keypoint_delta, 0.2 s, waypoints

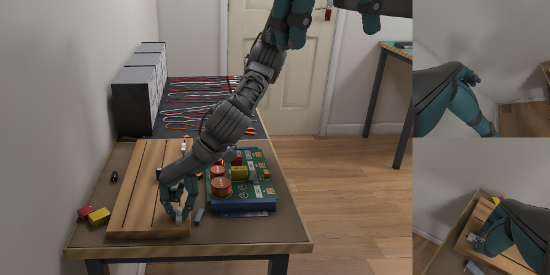R -65 475 578, -1 99 -13, -100 -1 -3, 2, tips 15 34 124, 16 59 125, 7 43 74, -10 40 66. L 118 55 339, 0 100 0, 90 0 43, 96, tips 15 12 123, 21 -106 124, 4 -106 125, -13 -107 122. Base. Camera 514, 0 45 89, 100 1 0

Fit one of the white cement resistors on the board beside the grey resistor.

R500500500496500500505500500t501513496i502487496m500500497r500500498 B500500500
